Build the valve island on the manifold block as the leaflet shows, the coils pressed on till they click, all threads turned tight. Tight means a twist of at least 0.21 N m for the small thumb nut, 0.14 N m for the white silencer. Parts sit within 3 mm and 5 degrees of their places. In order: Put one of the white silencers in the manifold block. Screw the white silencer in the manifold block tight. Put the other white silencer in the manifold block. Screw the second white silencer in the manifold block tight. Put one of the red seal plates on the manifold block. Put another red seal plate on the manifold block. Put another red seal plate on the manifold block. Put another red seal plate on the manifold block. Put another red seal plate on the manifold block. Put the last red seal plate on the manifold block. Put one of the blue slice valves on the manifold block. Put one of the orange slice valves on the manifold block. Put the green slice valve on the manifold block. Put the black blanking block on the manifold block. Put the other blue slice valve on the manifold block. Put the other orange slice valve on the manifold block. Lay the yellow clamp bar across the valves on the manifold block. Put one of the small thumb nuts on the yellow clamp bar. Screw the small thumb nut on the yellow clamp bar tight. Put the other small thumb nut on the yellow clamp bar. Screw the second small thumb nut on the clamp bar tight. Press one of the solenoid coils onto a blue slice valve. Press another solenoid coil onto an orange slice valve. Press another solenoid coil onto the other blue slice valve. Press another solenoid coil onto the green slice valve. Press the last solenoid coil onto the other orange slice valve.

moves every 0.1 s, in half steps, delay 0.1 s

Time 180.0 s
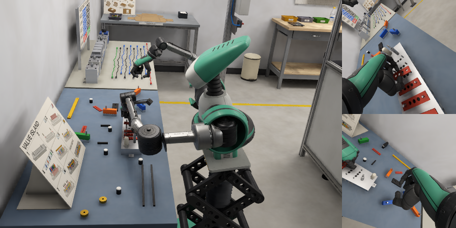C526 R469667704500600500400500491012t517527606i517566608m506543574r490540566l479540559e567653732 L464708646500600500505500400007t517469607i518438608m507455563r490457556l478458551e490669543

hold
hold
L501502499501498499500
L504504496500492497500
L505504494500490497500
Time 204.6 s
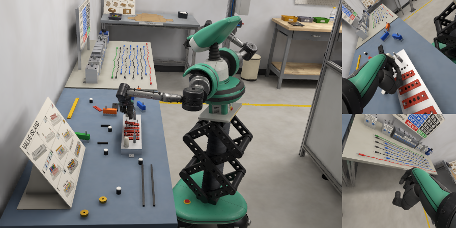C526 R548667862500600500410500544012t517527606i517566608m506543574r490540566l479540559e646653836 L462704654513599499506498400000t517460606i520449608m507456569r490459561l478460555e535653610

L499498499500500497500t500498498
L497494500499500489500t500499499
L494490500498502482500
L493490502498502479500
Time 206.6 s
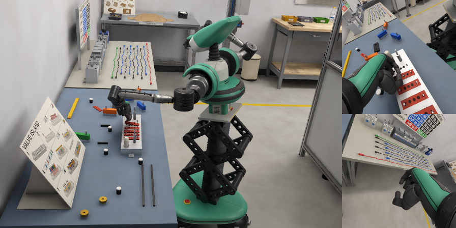C526 R548667862500600500410500544012t517527606i517566608m506543574r490540566l479540559e646653836 L461706654530595497504495400000t517460606i520449608m507456568r490459561l478460555e525655613

hold
L499502501
L496506499
L494510497
L496510496
L497510497
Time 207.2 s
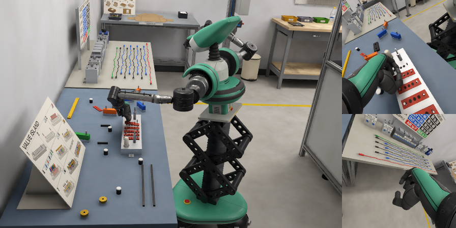C526 R548667862500600500410500544012t517527606i517566608m506543574r490540566l479540559e646653836 L461707654530595497504495400000t517460606i520449608m507456568r490459561l478460555e524655613

L496510499
L497510500
L500510500
L500510500
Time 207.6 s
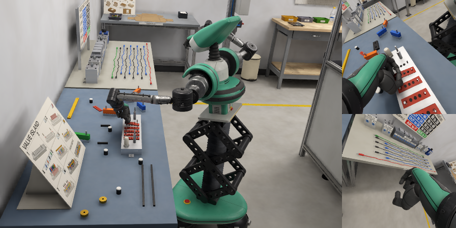C526 R548667862500600500410500544012t517527606i517566608m506543574r490540566l479540559e646653836 L460710654531595497504495400000t517460606i520449608m507456568r490459561l478460555e523655613

L500510500
L500512500t501496498i501504498
L500516500t501494498i501506497m500500498r500499498l501500498
L500518500m500500497l501499498
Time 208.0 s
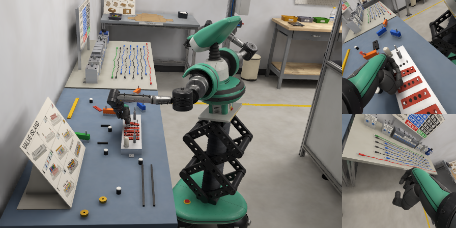C526 R548667862500600500410500544012t517527606i517566608m506543574r490540566l479540559e646653836 L460711654530595497504496400000t518460605i520449607m507456568r490459561l478460555e523655613

L500510500i500505497m500500497r500499497l501499498
L501506499t501494497i500506497m500500497l500499498
L501506499m500499498r500499498
Lr500499498l500500498
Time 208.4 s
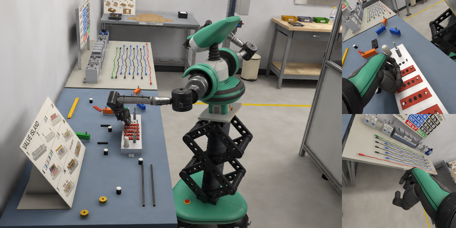C526 R548667862500600500410500544012t517527606i517566608m506543574r490540566l479540559e646653836 L460713654530595497504496400000t518460606i521449608m507456565r490458558l479459553e523655613

L500506500m500499499
hold
L501506499
Li499505497
L499490499t500498499i499502498m500501502r500500501l500500501
L496470499499496499500t500507501i498492500m500501506r500501504l501501503
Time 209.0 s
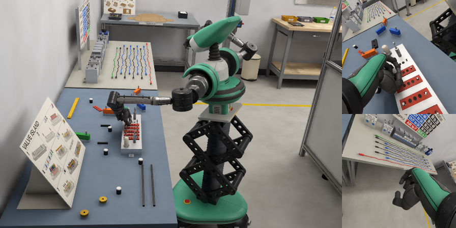C526 R548667862500600500410500544012t517527606i517566608m506543574r490540566l479540559e646653836 L460713654530595497504496400000t518460606i521450607m507455563r490457556l478459551e523655613

L480460501500488500500t499512501i497483501m499500508r500502509l501502507
L463466502500476503500t499514501i497482501m499500506r500502507l500501505
L438480506500462506500t499511500m500500505l500501502
L418490510499448507500m500501504r500500502l500500502
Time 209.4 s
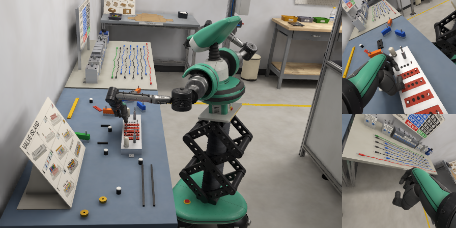C526 R548667862500600500410500544012t517527606i517566608m506543574r490540566l479540559e646653836 L456707654530595499513495401011t517471607i518435608m506456571r490459564l479461557e522655614

L409496517498438509500t500502500r500500502
L411498524496434510500
L418498531496434510500l500500501
L424496536496434510500
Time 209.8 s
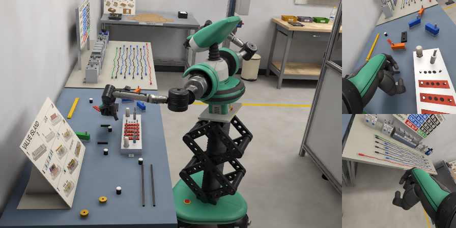C526 R548667862500600500410500544012t517527606i517566608m506543574r490540566l479540559e646653836 L438706658523597509552495415018t517476606i517430608m506457574r490460566l479461559e518656615

L430498544493434510500
L436498550492432509500
L443498556490432508500
L449498565492434506500
